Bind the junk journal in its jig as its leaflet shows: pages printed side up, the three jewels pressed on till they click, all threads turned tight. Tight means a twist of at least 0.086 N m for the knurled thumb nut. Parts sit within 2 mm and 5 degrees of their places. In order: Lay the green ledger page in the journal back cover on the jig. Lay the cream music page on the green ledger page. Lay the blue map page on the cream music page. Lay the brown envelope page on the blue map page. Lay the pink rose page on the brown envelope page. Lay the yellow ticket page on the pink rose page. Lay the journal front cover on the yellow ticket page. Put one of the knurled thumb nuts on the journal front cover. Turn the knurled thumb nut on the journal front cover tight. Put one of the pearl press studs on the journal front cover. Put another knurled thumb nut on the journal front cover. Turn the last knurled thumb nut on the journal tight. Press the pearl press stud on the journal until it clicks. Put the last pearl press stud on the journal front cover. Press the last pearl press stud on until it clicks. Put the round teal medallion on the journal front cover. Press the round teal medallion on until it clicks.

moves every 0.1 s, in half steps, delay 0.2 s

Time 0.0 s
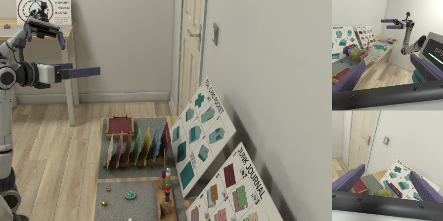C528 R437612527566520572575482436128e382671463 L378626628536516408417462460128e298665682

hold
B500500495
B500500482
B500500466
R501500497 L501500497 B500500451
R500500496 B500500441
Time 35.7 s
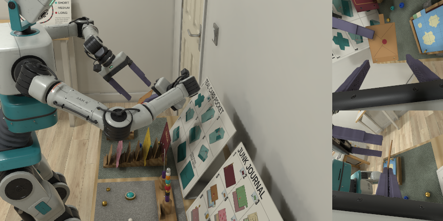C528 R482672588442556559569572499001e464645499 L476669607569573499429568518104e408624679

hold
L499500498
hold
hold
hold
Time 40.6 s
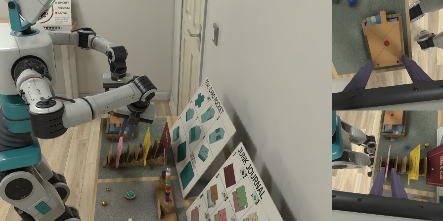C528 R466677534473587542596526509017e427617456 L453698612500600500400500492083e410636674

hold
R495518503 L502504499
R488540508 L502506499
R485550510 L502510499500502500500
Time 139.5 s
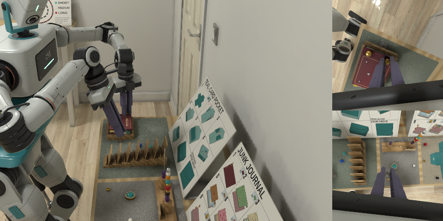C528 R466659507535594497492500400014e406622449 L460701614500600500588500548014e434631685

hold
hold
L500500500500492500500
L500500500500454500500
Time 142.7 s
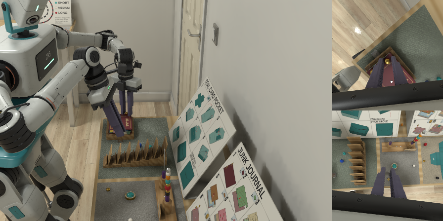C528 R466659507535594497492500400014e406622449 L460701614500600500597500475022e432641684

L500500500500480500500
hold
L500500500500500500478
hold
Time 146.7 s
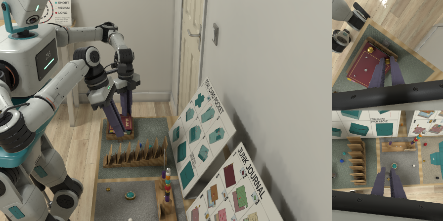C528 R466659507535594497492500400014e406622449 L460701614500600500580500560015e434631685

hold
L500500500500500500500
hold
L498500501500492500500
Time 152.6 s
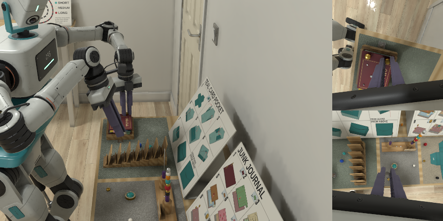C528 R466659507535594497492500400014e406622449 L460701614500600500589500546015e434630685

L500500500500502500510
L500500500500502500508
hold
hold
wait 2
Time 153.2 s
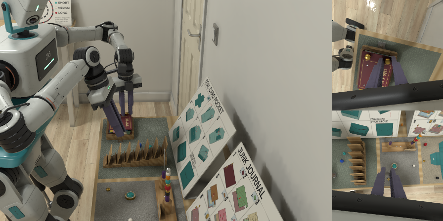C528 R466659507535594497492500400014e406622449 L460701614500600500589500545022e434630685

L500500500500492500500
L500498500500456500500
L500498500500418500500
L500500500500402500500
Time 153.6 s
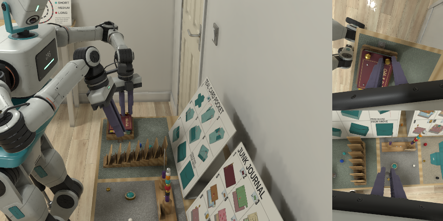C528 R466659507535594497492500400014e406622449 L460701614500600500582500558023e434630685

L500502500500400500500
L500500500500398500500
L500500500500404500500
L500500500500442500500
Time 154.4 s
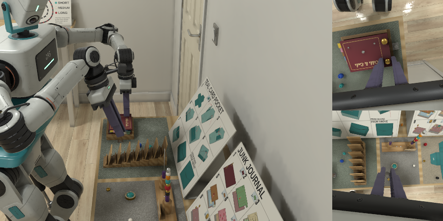C528 R466659507535594497492500400014e406622449 L460701614500600500492500600022e434633685

hold
hold
hold
hold
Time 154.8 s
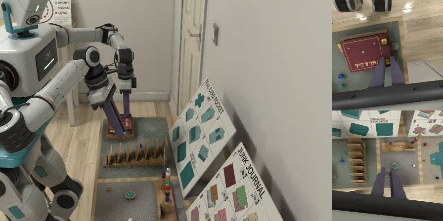C528 R466659507535594497492500400014e406622449 L460701614500600500493500600015e434633685

L500500500500544500500e502490499
L500500500500586500500
L500500500500600500500
L500500500500596500500
L500500500500560500500
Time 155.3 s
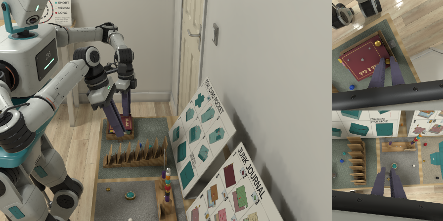C528 R466659507535594497492500400014e406622449 L460701614500600500543500590015e434631685

L500500500500522500500
hold
hold
L500500500500544500500
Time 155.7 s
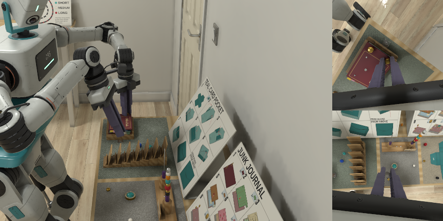C528 R466659507535594497492500400014e406622449 L460701614500600500565500576015e434631685

L500500500500580500500
L500500500500556500500
L500500500502520499500
hold
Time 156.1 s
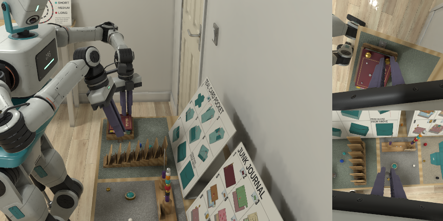C528 R466659507535594497492500400014e406622449 L460701614500600500588500547015e434631685

L500500500500502500500
hold
L500500500500502500510
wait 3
L500500500500500500500
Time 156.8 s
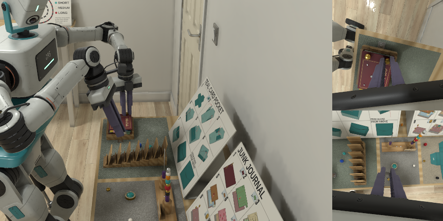C528 R466659507535594497492500400014e406622449 L460701614500600500589500545014e434631685

hold
R500502504500496500500 L501496502
R496508527498486501500 L504472507500498500500
R491514554496474500500 L509446513499492498540
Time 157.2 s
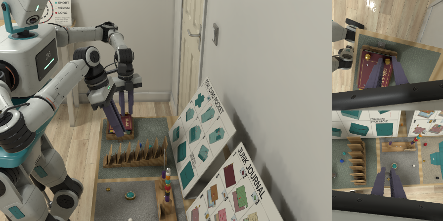C528 R466659508535594497492500400014e406622449 L460701614500600500589500545024e434630685

R487522581494460501500 L519438524498472496540
R482528601494448501500e550502537 L525444532497454495524
R480530611493444499500 L528456537496442493500
R479528614492442497500 L529468539497436490500e477478525
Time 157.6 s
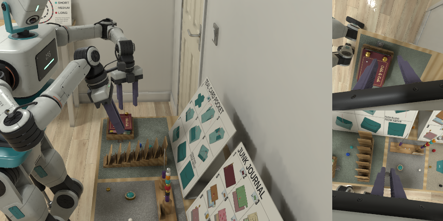C528 R464663522534594502517496401014e415623455 L463689618502600499581499558070e431625688

R479530614493442499500 L529472539497436490500e480482522
R481530613495442498500 L531472538495436491500
R479530614495440498500 L532472540495436491500
R479530612495438498500 L530472541495436489500
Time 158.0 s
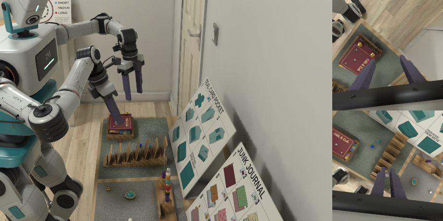C528 R460670547532594510557489419014e429625469 L469682626510600499545496589070e426622693

R477532613498438501500 L530470541493436490500
R477530613502438504500 L529470539493436490500
R476528611506436508500 L530470541490436489500
R474528608508438512500 L530470541487438488500
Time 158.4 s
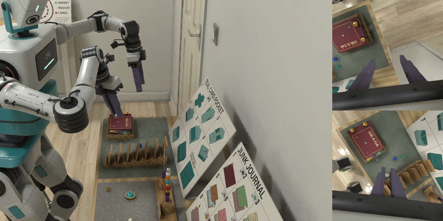C528 R455677572524595521588487455014e438628487 L476675635517599501496500600070e423621696

R475528600509442513500 L531470543487438488500
R475528591509446513500 L533470542487438488500
R484532569507462510500 L533468542486438489500
R491536545505480504500 L531470543486438489500e485490510
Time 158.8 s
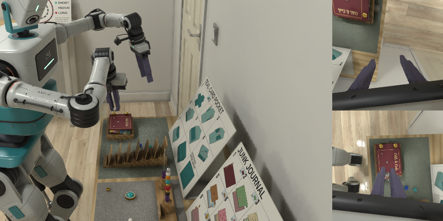C528 R449684598500594533600498505014e441634502 L484668646526597502445513583070e419620699

R496524522503492501500 L530470541487440488500e489486505
L528472537487444488500
L522478529489456492500
L514484520493470495500
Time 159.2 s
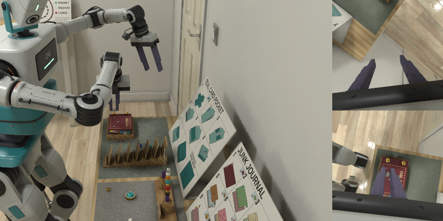C528 R447689604495594534599500514014e442638507 L490662654531595505418524552070e416618701

L507492510497486495500
L504498503501496497500
L500500500
hold
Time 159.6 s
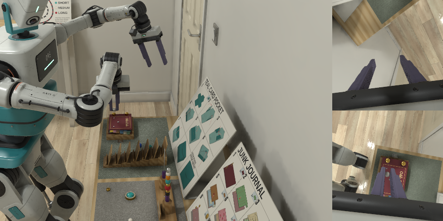C528 R447689604495594534599500514014e442638507 L493659658534594506411530534070e416618701

R499504503
R497522513
R494542523
R495548521
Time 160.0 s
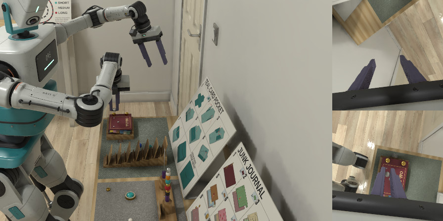C528 R447690605495594534599500514014e441639508 L493659658534594507411530534070e416618701

R497542511
R498528505
R500518500
R500508500
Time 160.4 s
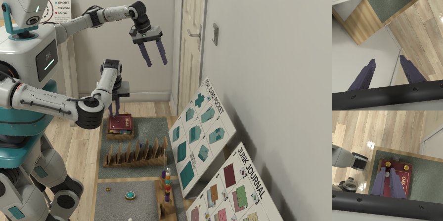C528 R446700608495594534599500514014e441643511 L493659658534594507411530534070e416618701

hold
hold
R502506499500500500510
R502506499500500500509
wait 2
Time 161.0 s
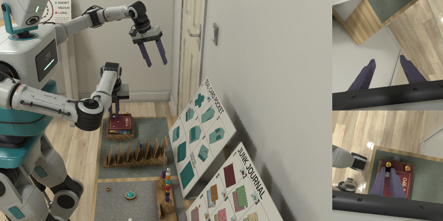C528 R446700609495594535599500514014e440644511 L493659657534594507411530534070e416618701

hold
R500502500
R500496500493500499500
R500484500483500497500
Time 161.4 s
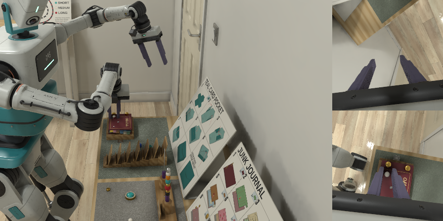C528 R446701608495594534599500514023e440644510 L493659658534594507411530534070e416618701

R499478498473500496500
R501484493463500494500
R502490490463500494500
R501496493470500495500
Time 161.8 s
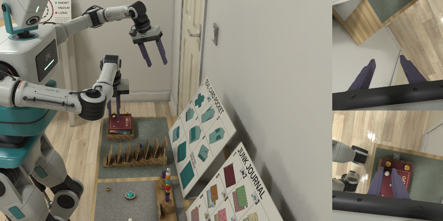C528 R447697608498599515599500514023e442636522 L493659658534594507411530534070e416618701

R501500493480500497477
hold
hold
hold
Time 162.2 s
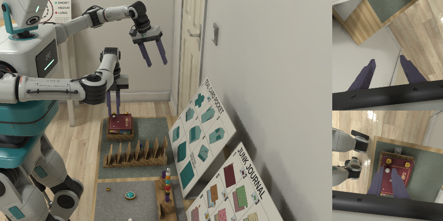C528 R447697606500600500599500514015e441631531 L493659658534594507411530534070e416618701

hold
hold
R500504500
R500510500
R500514500
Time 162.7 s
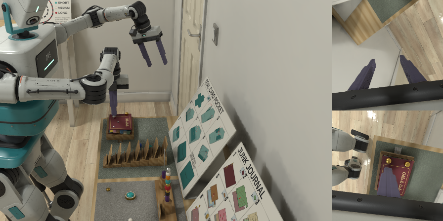C528 R447697606500600500599500514000e441632531 L493659658534594507411530534070e416618701

R500516500
R500520500
R499526498
R499528498
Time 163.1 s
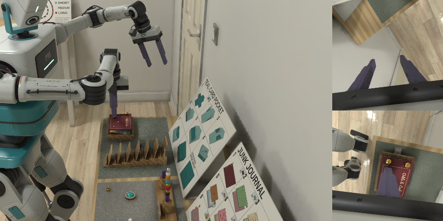C528 R447698606501600501599499514000e441632531 L493659657534594507411530534070e416617701

hold
hold
R500500496
R501470493
R503430487500504500500
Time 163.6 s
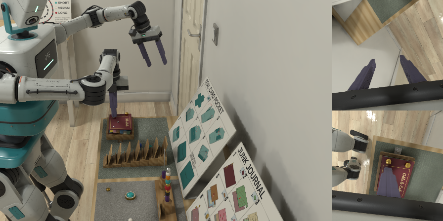C528 R447698606501600501599499514000e441632531 L493659657534594507411530534070e416618701

R503410476503510496535
R512426449507522492500
R521452422511534490500
R525482404516542487500
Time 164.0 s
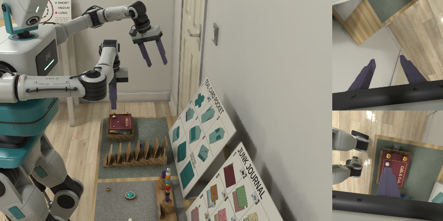C528 R448684602503600502600497508000e443624523 L493659658534594507411530534070e416618701

R526506397517546485500
R527516394515548486500
R528516392513548486500
R527516390512548489500
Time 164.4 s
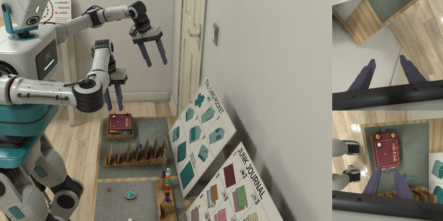C528 R454681577518598512594486470035e441626495 L493659657534594507411530534070e416618701

R525516391512548492500
R525514391510548493500
R524516389508548494500
R524516389505548497500
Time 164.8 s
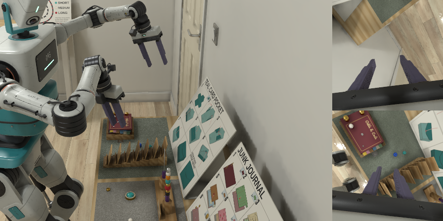C528 R459684556529595513579484440035e429630470 L493659657534594507411530534070e416618701

R521516388504548500500
R521516388505550502500
R521516388505550502500
R521516388504548500500
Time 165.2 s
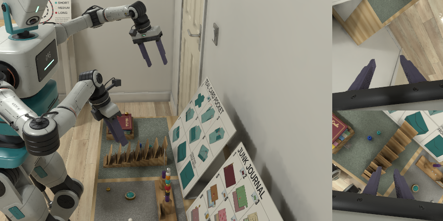C528 R463688531534594506551487415035e413632454 L493659658534594507411530534070e416618701

R521514388504548500500
R521516386506550499500
R521516388506550499500e445488472
R521514388506548499500
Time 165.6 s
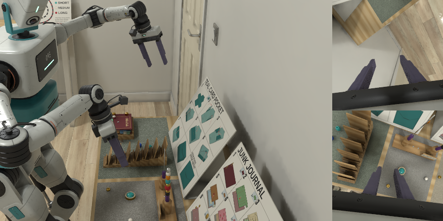C528 R468691506535594498515492401035e399632445 L493659658534594507411530534070e416618701

R520514389506548499500
R518518394504546500500
R518520403504542498500
R514526426504530498500
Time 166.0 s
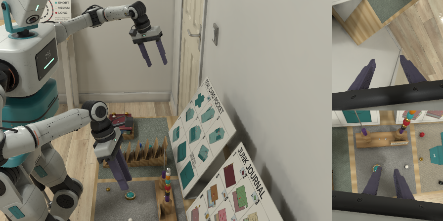C528 R472695481532594490478497403035e390630442 L493659658534594507411530534070e416617701

R509528451502518499500
R503518476501508497500
R501506493499502498500
hold
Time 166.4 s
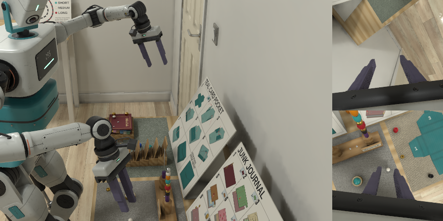C528 R475700466530594486458500409035e387631441 L493659658534594507411530534070e416617701

hold
R504520503
R506540504
R507548501
